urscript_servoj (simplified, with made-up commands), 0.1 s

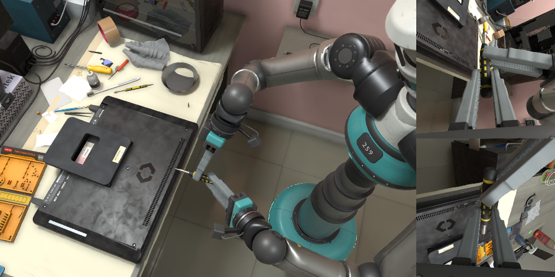R joints 30 38 -18 129 47 -100 94, 435 -154 252, 54 23 -81, 60 57 56, 14. L joints 32 17 -36 102 -103 61 29, 415 -123 247, 14 -93 -35, -31 -37 87, 15. Torso joints 277. Camera 560 174 1102, -20 -42 -88, -90 43 -1
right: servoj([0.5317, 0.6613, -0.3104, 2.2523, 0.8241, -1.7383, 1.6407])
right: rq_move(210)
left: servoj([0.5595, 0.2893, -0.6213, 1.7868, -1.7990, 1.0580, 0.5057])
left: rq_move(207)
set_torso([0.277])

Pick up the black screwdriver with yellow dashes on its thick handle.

right: servoj([0.5286, 0.6617, -0.3108, 2.2521, 0.8221, -1.7355, 1.6398])
right: rq_move(169)
left: servoj([0.5595, 0.2891, -0.6211, 1.7869, -1.7981, 1.0573, 0.5051])
left: rq_move(255)
